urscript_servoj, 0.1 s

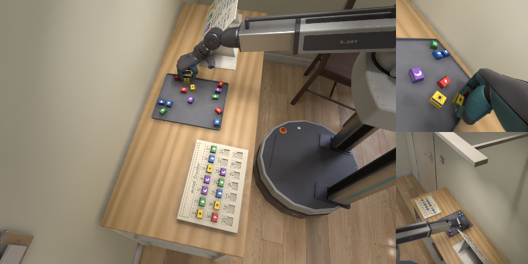R joints -3 74 164 18 -40 -30, 764 92 26, 0 0 -100, 92 38 0, 6, tips 15 29 121, 15 65 122, 6 34 83, -8 30 75, -17 31 66. Torso joints 705. Base. Camera 496 779 855, 14 -47 -87, -95 -31 1
servoj([-0.0565, 1.2902, 0.164, 0.3134, -0.6984, -0.5152])
rq_move(240)
set_thumb([0.015, 0.029, 0.121])
set_index([0.015, 0.065, 0.122])
set_middle([0.006, 0.034, 0.083])
set_ring([-0.008, 0.030, 0.075])
set_little([-0.017, 0.031, 0.066])
set_torso([0.705])
set_base([0.000, 0.000, 0.0000])

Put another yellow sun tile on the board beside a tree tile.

servoj([-0.0561, 1.2961, 0.163, 0.3116, -0.7041, -0.5129])
rq_move(255)
set_thumb([0.016, 0.043, 0.117])
set_index([0.017, 0.050, 0.119])
set_middle([0.006, 0.033, 0.080])
set_ring([-0.008, 0.030, 0.072])
set_little([-0.016, 0.030, 0.062])
